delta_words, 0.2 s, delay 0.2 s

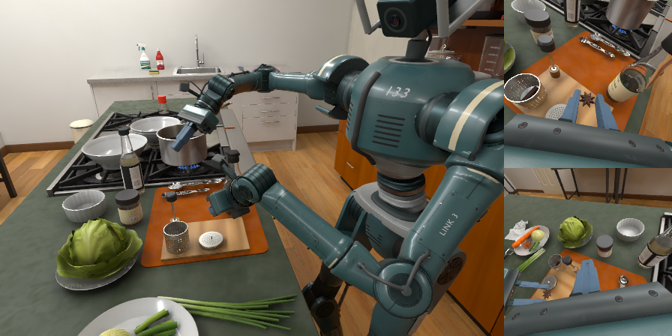R -203 309 772, -56 62 -55, -70 1 71, 0. L -85 428 659, -45 66 61, 81 0 59, 28. Base. Camera 513, 0 44 90, 100 1 0

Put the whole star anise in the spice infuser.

R right 0 L left 73 up 19 near 51 tipnear 9 cw 1 tipright 6 close 2 B500500500
